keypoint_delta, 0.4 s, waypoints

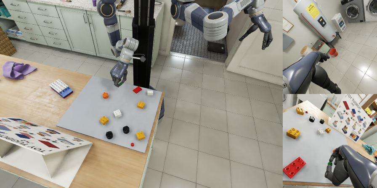R -105 659 631, -4 100 -5, -56 -6 -83, 3, tips 17 33 106, 18 60 108, 7 43 68, -10 41 61, -22 40 55. L 605 442 748, 0 100 0, -76 0 65, 96, tips 15 12 123, 21 -106 124, 4 -106 125, -13 -107 122, -28 -104 102. Base. Camera 702, 2 76 65, 100 -2 0

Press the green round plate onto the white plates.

R357500509498500496492500514t500501499i500498498m500500500r500500500l500500500 L499500500500499500500499500 B500500500
